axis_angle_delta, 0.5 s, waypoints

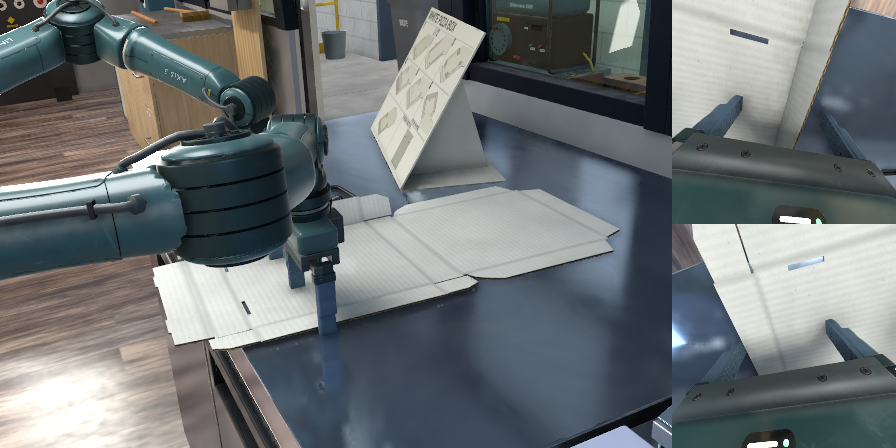R 494 -52 915, 1 4 -100, 6 100 4, 110. L 507 172 918, 2 5 -100, 6 100 5, 109. Camera 241 -775 1339, 35 85 -39, 91 -40 -7

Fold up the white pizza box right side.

right position: 0.1 1.6 1.9; rotation: 0.99 -0.04 -0.17 2.4
left position: 0.0 0.0 -1.1; rotation: 0.97 0.23 0.06 1.3; gripper: 11.0
